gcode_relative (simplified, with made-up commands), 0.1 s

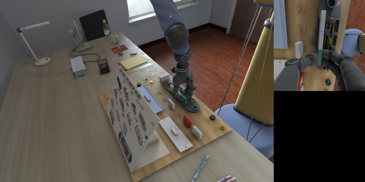R 645 -212 74, -7 3 -100, -97 23 7, 7, tips 0 -14 177, 15 15 177, -15 14 178. Camera 1191 188 707, -41 -64 -65, -77 62 -13

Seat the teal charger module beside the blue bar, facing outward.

G91 G1 X0.0 Y0.0 Z0.0 A0.0 B0.0 C0.0 S5.9
M100 (thumb) 0.0 -4.6 1.5
M100 (index) 0.0 3.0 1.0
M100 (middle) 0.0 3.6 1.1
